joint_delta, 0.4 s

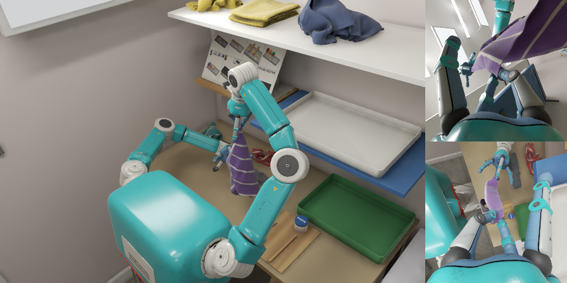R joints 138 40 -60 70 -55 107 -43, 359 -19 497, 16 27 -95, 54 -83 -15, 0, tips 0 -5 125, 83 0 119, 0 7 128, -76 0 122. L joints 84 54 -91 93 34 79 63, 407 73 259, -46 -77 44, -29 -34 -89, 0, tips 0 7 125, 75 0 122, 0 -3 126, -75 0 122. Torso joints 304. Base. Camera -340 -722 1153, 51 62 -59, 73 -68 -8

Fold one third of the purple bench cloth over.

R505514466527524479437500t500522485i502500498m500466477r500500500 L490582521582486403374500t500477485i500500500m500532477r500500500
